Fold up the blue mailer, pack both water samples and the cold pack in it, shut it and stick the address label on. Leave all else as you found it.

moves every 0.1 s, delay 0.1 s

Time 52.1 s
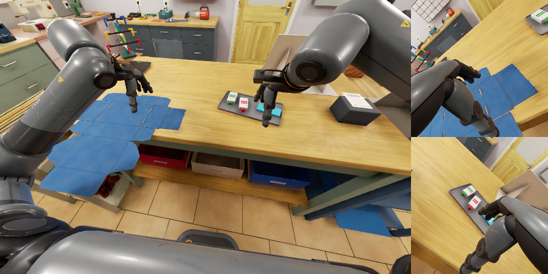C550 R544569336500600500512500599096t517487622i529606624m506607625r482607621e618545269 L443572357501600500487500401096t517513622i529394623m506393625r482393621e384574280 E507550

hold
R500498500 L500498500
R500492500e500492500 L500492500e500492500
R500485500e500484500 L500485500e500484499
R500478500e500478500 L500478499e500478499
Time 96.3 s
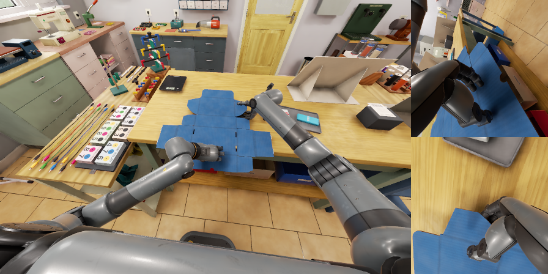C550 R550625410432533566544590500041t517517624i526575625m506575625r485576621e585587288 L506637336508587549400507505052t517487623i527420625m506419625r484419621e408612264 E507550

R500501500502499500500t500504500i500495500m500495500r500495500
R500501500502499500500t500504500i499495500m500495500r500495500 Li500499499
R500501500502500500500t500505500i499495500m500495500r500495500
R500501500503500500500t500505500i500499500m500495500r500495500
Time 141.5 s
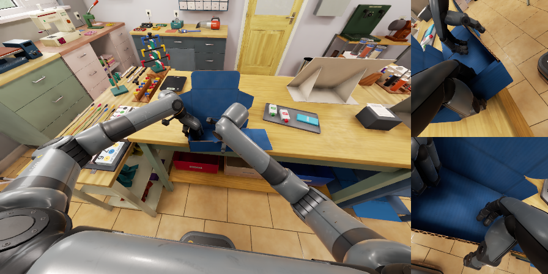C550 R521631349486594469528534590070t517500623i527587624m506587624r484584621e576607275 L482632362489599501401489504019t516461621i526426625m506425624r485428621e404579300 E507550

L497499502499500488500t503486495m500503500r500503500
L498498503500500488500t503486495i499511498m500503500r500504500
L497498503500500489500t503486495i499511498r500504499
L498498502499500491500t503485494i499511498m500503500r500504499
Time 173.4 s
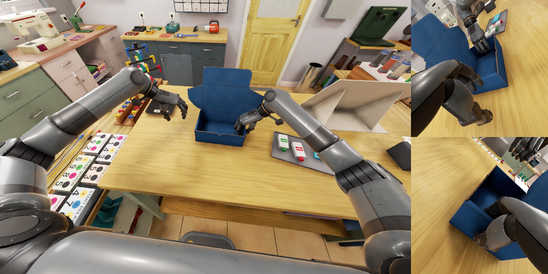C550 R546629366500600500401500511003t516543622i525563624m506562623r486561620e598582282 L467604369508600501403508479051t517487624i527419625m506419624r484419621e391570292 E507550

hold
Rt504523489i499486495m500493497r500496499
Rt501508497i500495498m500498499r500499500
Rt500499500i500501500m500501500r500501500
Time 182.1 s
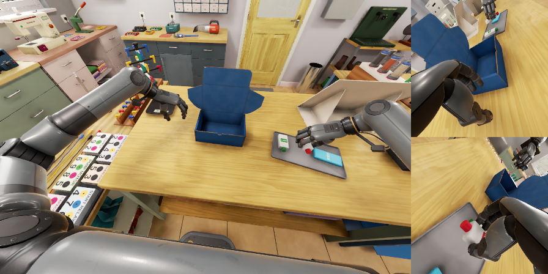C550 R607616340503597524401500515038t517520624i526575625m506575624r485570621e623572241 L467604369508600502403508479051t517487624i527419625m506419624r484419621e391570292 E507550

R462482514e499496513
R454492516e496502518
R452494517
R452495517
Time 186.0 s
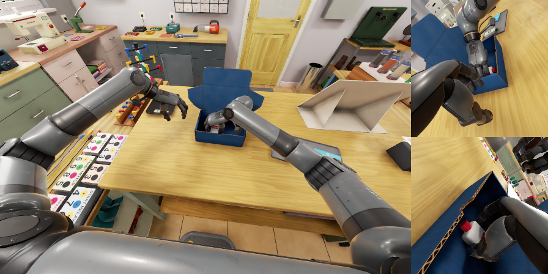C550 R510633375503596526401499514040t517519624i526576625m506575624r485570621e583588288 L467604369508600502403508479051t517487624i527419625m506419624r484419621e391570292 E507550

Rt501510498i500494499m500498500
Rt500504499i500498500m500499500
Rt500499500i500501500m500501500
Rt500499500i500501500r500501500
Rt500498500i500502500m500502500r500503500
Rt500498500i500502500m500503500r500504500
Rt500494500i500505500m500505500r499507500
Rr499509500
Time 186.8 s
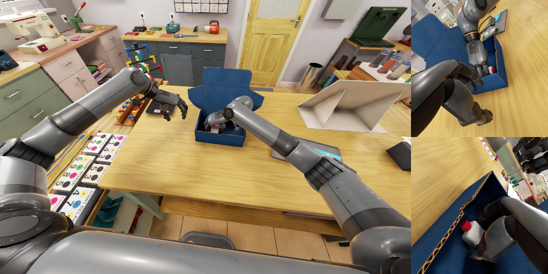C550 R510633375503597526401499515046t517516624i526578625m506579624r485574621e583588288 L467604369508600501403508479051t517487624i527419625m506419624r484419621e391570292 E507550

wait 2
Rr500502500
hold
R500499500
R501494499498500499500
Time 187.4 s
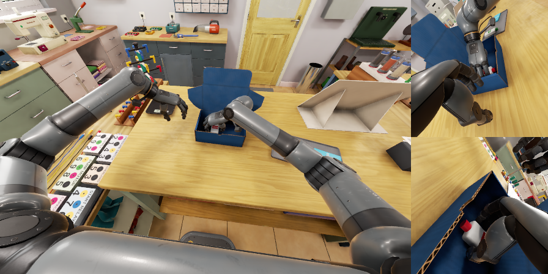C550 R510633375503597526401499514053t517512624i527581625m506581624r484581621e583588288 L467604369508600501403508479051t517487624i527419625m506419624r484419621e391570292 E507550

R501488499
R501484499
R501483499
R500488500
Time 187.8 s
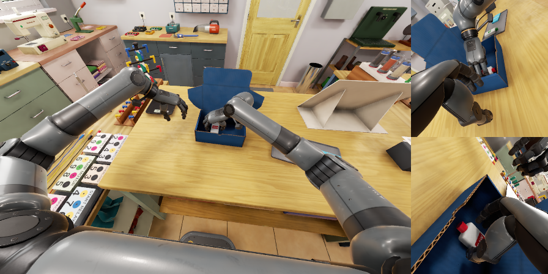C550 R510628375504597524401500514053t517512624i527581625m506581624r484581621e584586289 L467604369508600501403508479051t517487624i527419625m506419624r484419621e391570292 E507550

R500495500
R500499500
hold
R500497500t500499500i500501500m500501500r500501500
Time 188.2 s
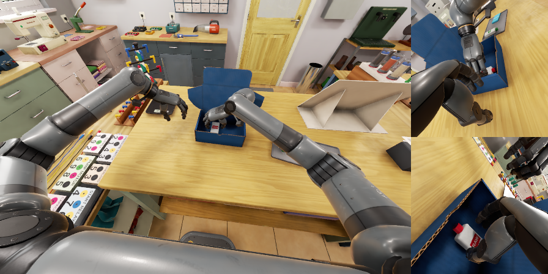C550 R510625375504597524401500514053t517512624i527581625m506581624r484581621e584585290 L467604369508600501403508479051t517487624i527419625m506419624r484419621e391570292 E507550

R501477500
R504455499m500501500
R520455495500501500500
R539470490500502500500
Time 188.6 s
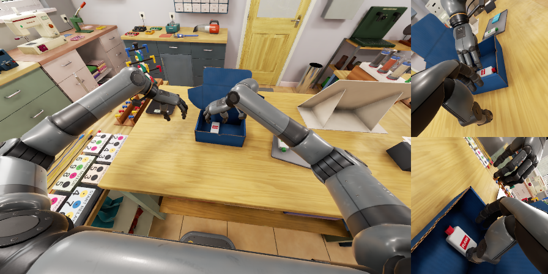C550 R514611374504597525401500515055t517511624i527582625m506582624r484582621e588580290 L467604369508600501403509479051t517487624i527419625m506419624r484419621e391570292 E507550

R552485486499502500500
R558494485499502500500
R559499485499502500500
R558499486499502500500
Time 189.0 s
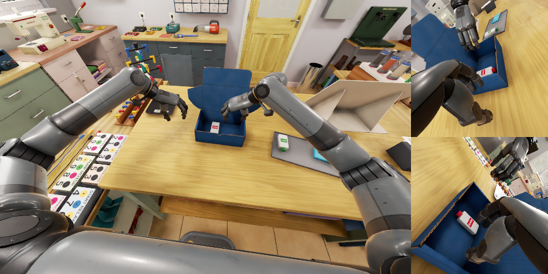C550 R537607368504597524402500518055t517511624i527582625m506582624r484582621e602580279 L467604369508600501403508479051t517487624i527419625m506419624r484419621e391570292 E507550

R557499486499502500500
R557500485500502500500
R558501485500502500500
R558503485499502500500
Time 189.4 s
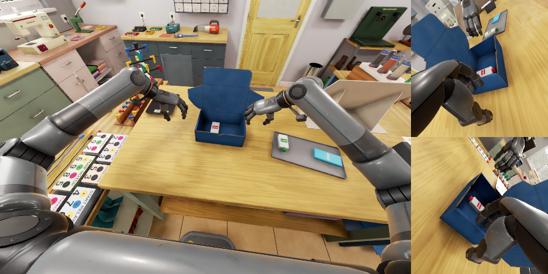C550 R563607362505597524402499521055t517511624i527582625m506582624r484582621e613577266 L467604369508600501403509479051t517487624i527419625m506419624r484419621e391570292 E507550

R557508486499503500500
R556515486499503499500e515492473
R553519486500503499500
R551519487500504500500
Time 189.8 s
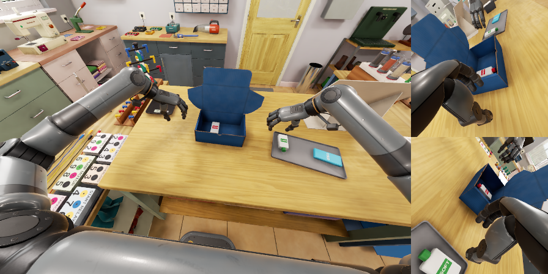C550 R584612356506597524403500525055t517511624i527582625m506582624r484582621e618575256 L467604369508600501403509479051t517487624i527419625m506419624r484419621e391570292 E507550

R533514492
R512505497
hold
hold
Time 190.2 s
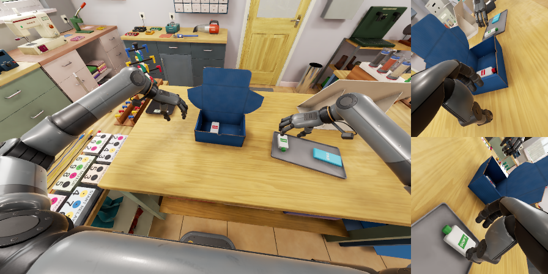C550 R596616353506597523404499528055t517511624i527582625m506582624r484582621e621575250 L467604369508600502403508479051t517487624i527419625m506419624r484419621e391570292 E507550

hold
R500500500
hold
R500500501
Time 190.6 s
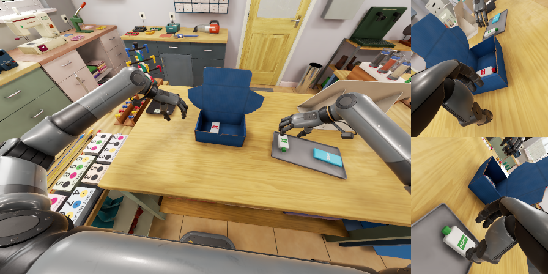C550 R595616354506597523404500528055t517511624i527582625m506582624r484582621e621575250 L467604369508600502403508479051t517487624i527419625m506419624r484419621e391570292 E507550

hold
hold
R500500500
hold
R500510499
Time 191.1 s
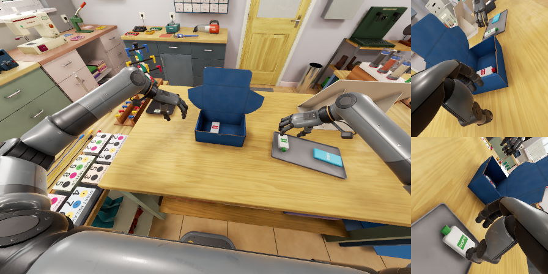C550 R595616354506597523404500528055t517511624i527582625m506582624r484582621e621575251 L467604369508600502403508479051t517487624i527419625m506419624r484419621e391570292 E507550

R499530497
R499540496
R500531497
R501519499
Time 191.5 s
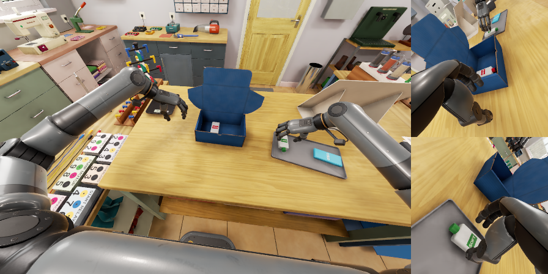C550 R595626353506597523404500528055t517511624i527582625m506582624r484582621e619579250 L467604369508600502403508479051t517487624i527419625m506419624r484419621e391570292 E507550

R500514500
R499511499
hold
R501501500
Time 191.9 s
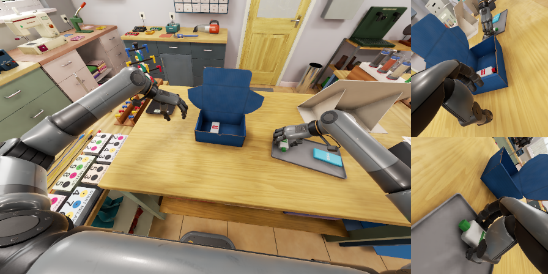C550 R595634353506597523404500528055t517511624i527582625m506582624r484582621e618581249 L467604369508600502403508479051t517487624i527419625m506419624r484419621e391570292 E507550

hold
hold
Rt500505500i500495500m500495500r500495500
Rt500511500i499490500m500490500r501489500
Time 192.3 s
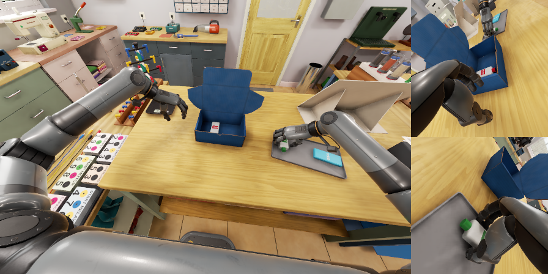C550 R595634353506597523404500528053t517512624i527581625m506581624r484581621e618581249 L467604369508600502403508479051t517487624i527419625m506419624r484419621e391570292 E507550

Rt500512500i499488500m500488500r501488500
Rt500511500i499489500m500489500r501489500
Rt500501500i500499500m500501500r500501500
Rt500507498i500498499m500501499r500499500
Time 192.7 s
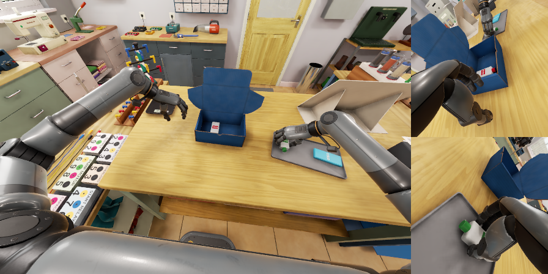C550 R595634353506597523404500528039t517517624i526572625m506572625r485571621e618581249 L467604369508600502403508479051t517487624i527419625m506419624r484419621e391570292 E507550

R500500500t501513497i500496498m500500498
Rt501514497i500493498m500497499
Rt501514497i499491498m500495499
Rt501513498
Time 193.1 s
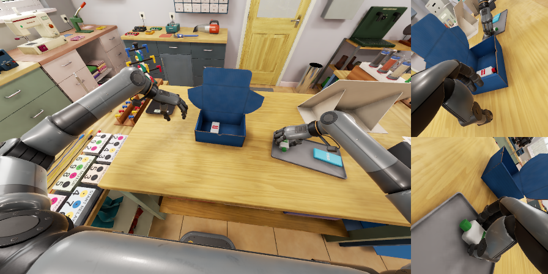C550 R595634353506597523404500528038t517519623i526574625m506574624r485572621e618581249 L467604369508600501403508479051t517487624i527419625m506419624r484419621e391570292 E507550

hold
hold
R500496500
R500489500
R500477500
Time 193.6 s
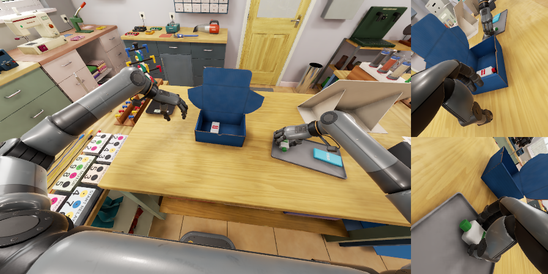C550 R595633353506597523404500528038t517519623i526573624m506573624r485572621e618581249 L467604369508600501403508479051t517487624i527419625m506419624r484419621e391570292 E507550

R499462500
R499461500
R500478500
hold
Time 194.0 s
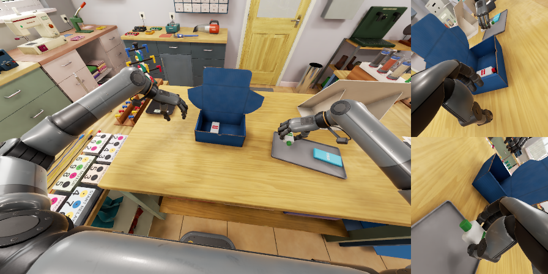C550 R595619353507597524404500528038t517519623i526573624m506573624r485572621e620576250 L467604369508600502403508479051t517487624i527419625m506419624r484419621e391570292 E507550

hold
R500500500
R496492501
R488477503
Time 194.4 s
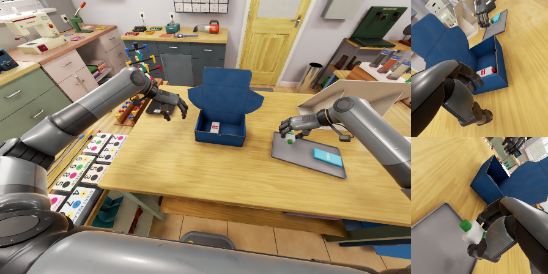C550 R595619353506597523404500528038t517519623i526573624m506573624r485572621e620576250 L467604369508600501403508479051t517487624i527419625m506419624r484419621e391570292 E507550

R477471506
R464478510i500492499r500497499e497495516
R455488513
R453491515
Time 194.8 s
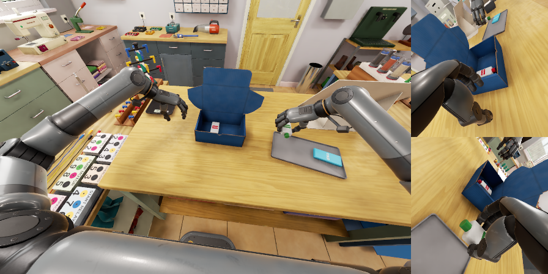C550 R583609356507597523404500528038t517519623i526573625m506573624r485572621e619574256 L467604369508600502403508479051t517487624i527419625m506419624r484419621e391570292 E507550

R452493514
R452496514
R452499513
R453499513501501500500
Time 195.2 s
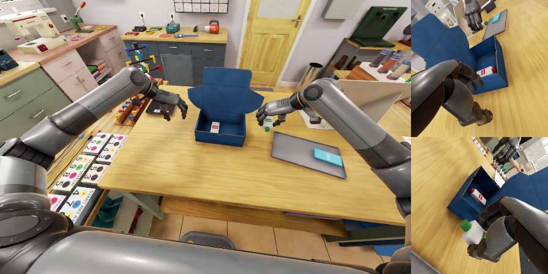C550 R565606362506597523404500527038t517518623i526573625m506573624r485571621e615576264 L467604369508600502403508479051t517487624i527419625m506419624r484419621e391570292 E507550

R453499514
R453499514
R454502513
R455507513
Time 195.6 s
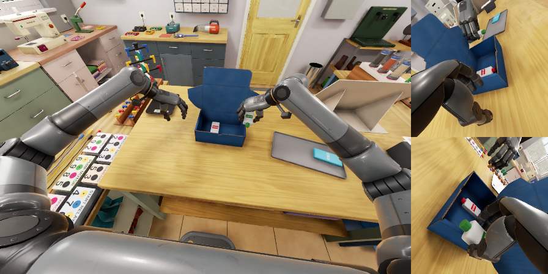C550 R544606368507597523404500528038t517518623i526573625m506573624r485571621e606579276 L467604369508600502403508479051t517487624i527419625m506419624r484419621e391570292 E507550

R464518510
R481534505
R495546501
R501550499
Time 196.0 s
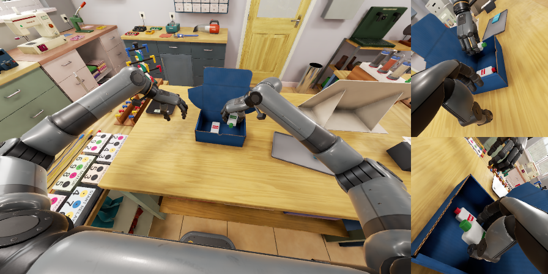C550 R530614372507597523404500528038t517518623i526573625m506573624r485571621e598582282 L467604369508600501403508479051t517487624i527419625m506419624r484419621e391570292 E507550

R501542498
R500525499
R500512500
R500508500
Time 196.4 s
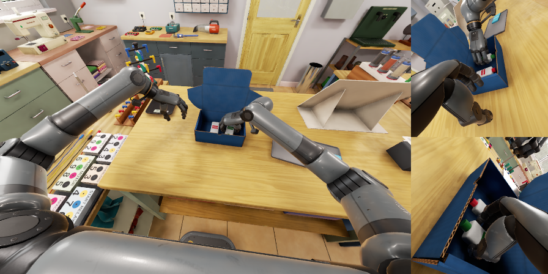C550 R529632372506597523404500528038t517518623i526573625m506573624r485571621e595589279 L467604369508600501403508479051t517487624i527419625m506419624r484419621e391570292 E507550

R500506499
R501503499
hold
hold
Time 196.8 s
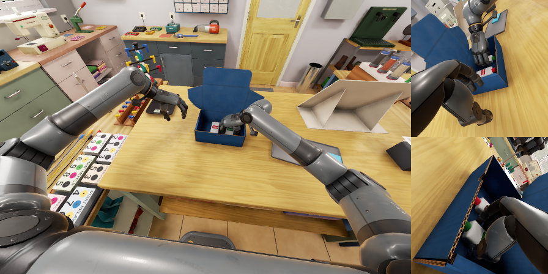C550 R529633372506597524404499528038t517518623i526573625m506573624r485571621e595590279 L467604369508600502403508479051t517487624i527419625m506419624r484419621e391570292 E507550

R500500500500500500500
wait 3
Rt500512498i500493499m500497499r500499500
Rt500506500i500497500m500499500
Rt500499500i500501500m500501500r500501500
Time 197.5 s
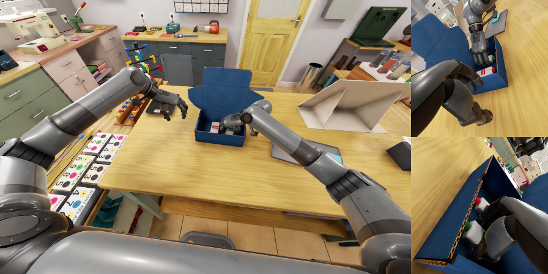C550 R529633372506597524404499528038t517518623i526573625m506573624r485572621e595590279 L467604369508600502403508479051t517487624i527419625m506419624r484419621e391570292 E507550

hold
Rt500499500i500502500m500502500r500502500
Rt500498500i500502500m500502500r500503500
Rt500496500i500504500m500504500r500504500
Rt500495500i501507500m500505500r499507500
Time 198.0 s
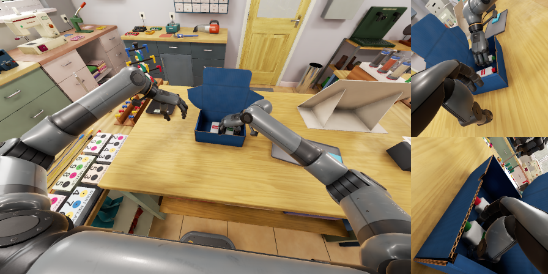C550 R529633372506597524404499528045t517515624i526576625m506576625r485575621e595590279 L467604369508600502403508479051t517487624i527419625m506419624r484419621e391570292 E507550

Rt500497500i501508500
Rt500499500i501507500m500503500
Rr500502500
hold
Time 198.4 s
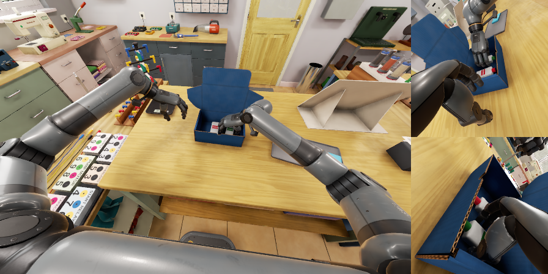C550 R529633372506597524404499528053t517512624i527583625m506581625r484581621e595590279 L467604369508600502403508479051t517487624i527419625m506419624r484419621e391570292 E507550

hold
R500495500i500500499
R500488500499500499500i500499500
R500481501i500498500
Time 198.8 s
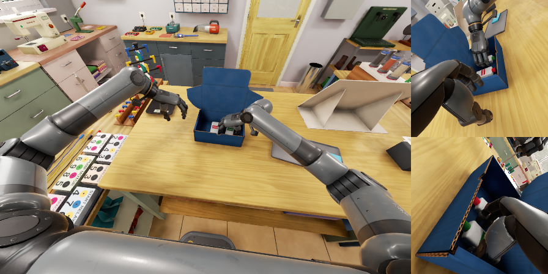C550 R529632372506597524404499528054t517512624i527584624m506581625r484581621e595589279 L467604369508600501403508479051t517487624i527419625m506419624r484419621e391570292 E507550

R500480500i500498500
R501486500i500498500
R500494500
hold
